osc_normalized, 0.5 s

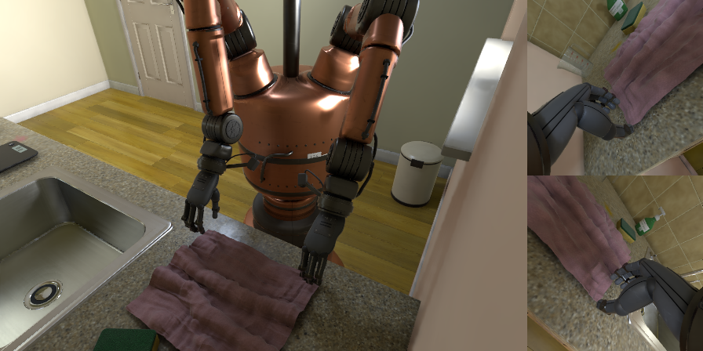R 486 -232 46, 2 -1 -100, 87 -50 2, 42, tips 13 12 104, 18 67 105, 3 67 105, -10 67 102. L 627 -12 49, 3 -2 -100, -86 50 -4, 42, tips 13 -12 105, 18 -66 105, 3 -67 105, -10 -67 102. Camera 1049 -100 569, -82 0 -58, 2 100 -3

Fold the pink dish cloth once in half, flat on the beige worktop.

[0.033, 0.010, -0.194, -0.003, -0.004, -0.017, -0.05, 0.000, 0.000, 0.000, 0.000, 0.000, 0.000, 0.000, 0.000, 0.000, 0.000, 0.000, 0.000, 0.010, -0.015, -0.209, 0.002, 0.004, -0.025, -0.04, 0.000, 0.000, 0.000, 0.000, 0.000, 0.000, 0.000, 0.000, 0.000, 0.000, 0.000, 0.000]
